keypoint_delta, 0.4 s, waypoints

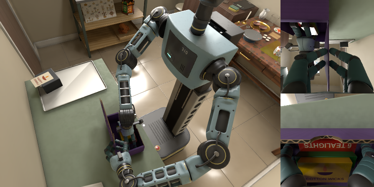R -15 920 377, 0 100 0, 38 0 -93, 112, tips 19 -85 119, 19 85 120, -19 84 120, -19 -85 119. L -63 769 265, -35 45 83, -92 -1 -38, 3, tips 19 12 127, 19 -7 124, -19 -11 127, -19 11 127. Base. Camera 1723, 5 81 59, 100 -7 0

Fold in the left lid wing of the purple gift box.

R500482500500499501500500502t500501501i500498502m500498502r500502502 L541491467457523460509522495t500518503i500483505m500482504r500518503 B500500500
